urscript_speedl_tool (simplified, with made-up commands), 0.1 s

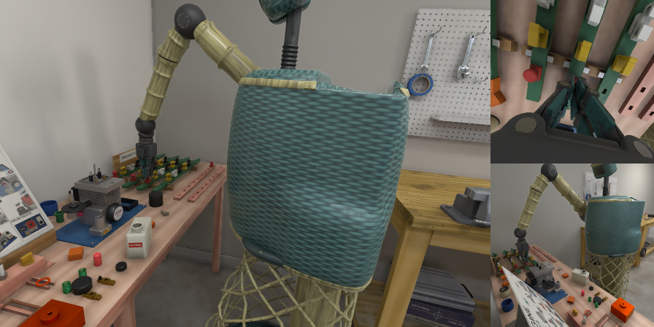R -436 443 1175, 0 100 0, 98 0 -20, 6. Base. Camera 529, 2 29 96, 100 -7 0

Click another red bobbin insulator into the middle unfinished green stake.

speedl(in_tool([-0.005, 0.000, 0.060, 0.00, 0.00, 0.00]), a=5)
rq_move(236)
set_base([0.000, 0.000, 0.00])
